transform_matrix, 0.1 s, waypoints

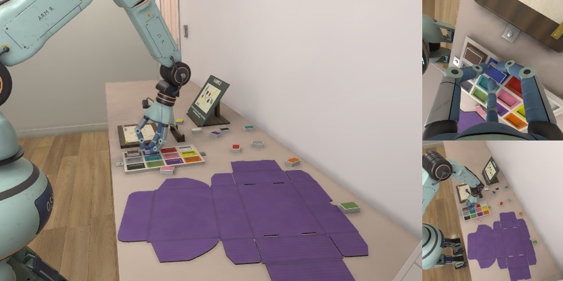R 339 215 28, -38 -2 -92, 92 -4 -38, 24, tips 0 -18 145, 17 7 146, -21 10 146. Base. Camera 242 -783 418, 27 90 -35, 96 -29 0
matrix: 0.033 0.925 -0.380 0.339 0.999 -0.042 -0.015 0.215 -0.030 -0.379 -0.925 0.028; gripper: 0.024; thumb: 0.000 -0.018 0.145; index: 0.017 0.007 0.146; middle: -0.021 0.010 0.146
base: 0.000 0.000 0.000

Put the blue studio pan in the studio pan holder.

matrix: 0.033 0.925 -0.380 0.339 0.999 -0.042 -0.015 0.215 -0.030 -0.379 -0.925 0.030; gripper: 0.038; thumb: 0.000 -0.026 0.146; index: 0.024 0.014 0.147; middle: -0.024 0.014 0.147
